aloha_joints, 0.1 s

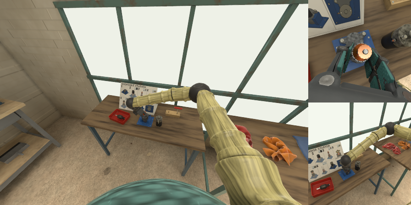R joints 89 14 68 86 -110 -85 -48, 810 22 106, 26 -35 -90, -81 -58 0, 40. Torso joints 788. Camera 135 -9 826, 76 -8 -64, -10 -99 0
[1.554, 0.238, 1.193, 1.505, -1.923, -1.477, -0.838, 0.35, 0.788]

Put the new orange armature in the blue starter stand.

[1.552, 0.237, 1.191, 1.502, -1.923, -1.475, -0.839, 0.55, 0.788]
